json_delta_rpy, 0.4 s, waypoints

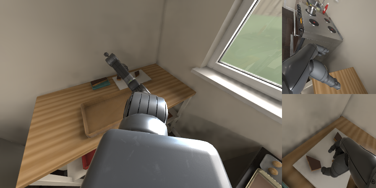R 277 -782 82, 23 -16 -96, -58 -82 0, 33, tips 15 14 125, 15 79 125, 7 44 74, -10 40 66, -21 39 60. L 440 32 302, 46 -81 -36, -84 -53 12, 96, tips 15 12 123, 21 -106 124, 4 -106 125, -13 -107 122, -28 -104 102. Base. Head -82 45. Camera 14 -83 558, 8 -70 -71, -99 -14 3

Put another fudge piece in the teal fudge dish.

{"right": {"position": {"x": -43.5, "y": 10.5, "z": 1.1}, "rotation": {"roll": 11.2, "pitch": 15.0, "yaw": 23.7}, "index": {"index_x": 0.0, "index_y": 0.1, "index_z": 0.3}, "middle": {"middle_x": 0.0, "middle_y": 0.1, "middle_z": -0.2}, "ring": {"ring_x": 0.0, "ring_y": 0.1, "ring_z": 0.1}, "little": {"little_x": 0.4, "little_y": 0.4, "little_z": -0.3}}, "left": {"position": {"x": 0.0, "y": 0.1, "z": -0.1}}, "base": {"forward": -0.1, "left": -0.1, "turn_left": 0.0}}
